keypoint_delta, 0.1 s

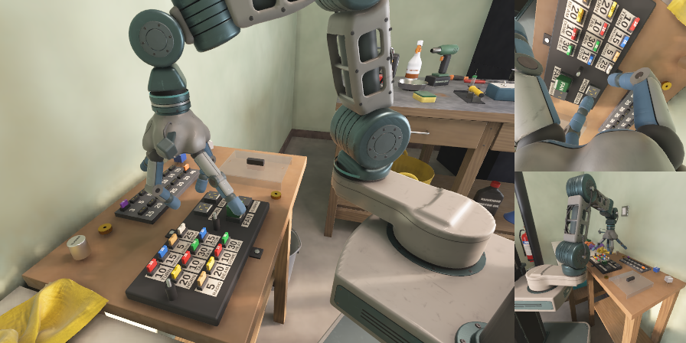R -137 283 416, 0 100 0, -81 1 59, 160, tips 0 -126 136, 31 0 157, 0 127 135, -31 0 158. Base. Camera 387, -1 50 87, 100 2 0

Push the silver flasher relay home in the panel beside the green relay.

R431500479464501465531498536i500500501m500500500r500500500 B500500500
